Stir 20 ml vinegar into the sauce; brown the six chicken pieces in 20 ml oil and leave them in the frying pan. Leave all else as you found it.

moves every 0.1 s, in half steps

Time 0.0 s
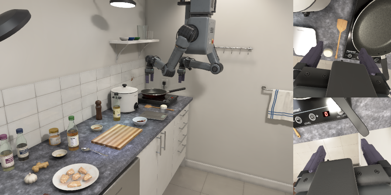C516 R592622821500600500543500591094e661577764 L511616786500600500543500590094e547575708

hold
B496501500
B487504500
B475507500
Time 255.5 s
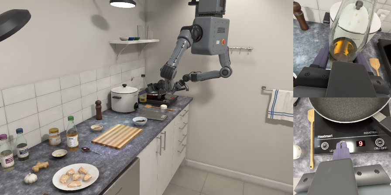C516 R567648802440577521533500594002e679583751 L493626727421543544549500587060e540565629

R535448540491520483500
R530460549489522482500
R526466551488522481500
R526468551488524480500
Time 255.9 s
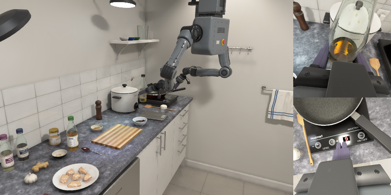C516 R575637811454586523547502588002e676584751 L493626727421543544549500587060e540565629

R526466551490524481500
R527468550490522481500
R526472544489520482500
R521474537492518486500
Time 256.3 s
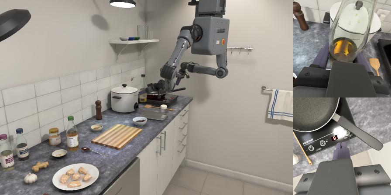C516 R581629823473594522563501577002e671586760 L493626727421543544549500587060e540565629

R512486520496512491500
R505496507
R500500500500500500500
hold
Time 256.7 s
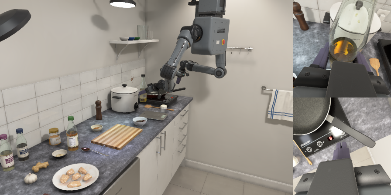C516 R583627825477595521567500574002e670586763 L493626727421543544549500587060e540565629

L495500497500498500500
L476506486500494500500
L453514473500490500500
L429524460499484502500
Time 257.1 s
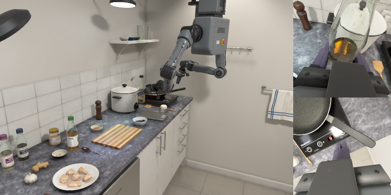C516 R583627826477595521567500574002e670586763 L488628724419543541545500589060e539564629

L414528449499482502500
L409530446500480500500
L407530445500480500500e484498512
L410530447500480500500e484502516
